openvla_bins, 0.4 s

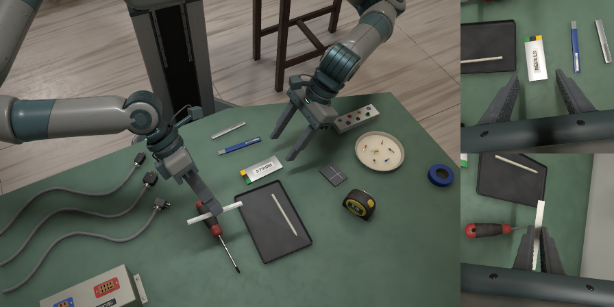R -33 116 905, 52 75 41, 26 32 -91, 11. L 135 -21 1071, -40 68 62, -46 -73 51, 66. Camera 963, -5 -55 -83

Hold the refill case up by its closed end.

128 128 128 128 128 128 0 123 138 137 129 129 127 127
